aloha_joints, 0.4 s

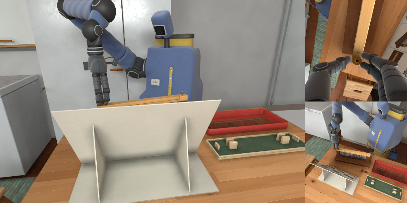R joints 137 23 -118 102 -75 41 117, 716 -76 1041, 0 0 -100, 69 72 0, 27, tips 0 -26 176, 15 24 178, -15 23 178. Torso joints 451. Base. Camera 1318 403 1283, -87 -36 -33, -37 93 -2
[2.398, 0.397, -2.051, 1.779, -1.313, 0.707, 2.050, 0.18, 0.000, -0.026, 0.176, 0.015, 0.024, 0.178, -0.015, 0.023, 0.178, 0.451, 0.000, 0.000, 0.000]

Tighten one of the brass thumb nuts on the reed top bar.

[2.450, 0.371, -2.134, 1.783, -1.227, 0.744, 1.295, 0.20, 0.000, -0.026, 0.176, 0.015, 0.025, 0.178, -0.015, 0.026, 0.178, 0.450, 0.000, 0.000, 0.000]
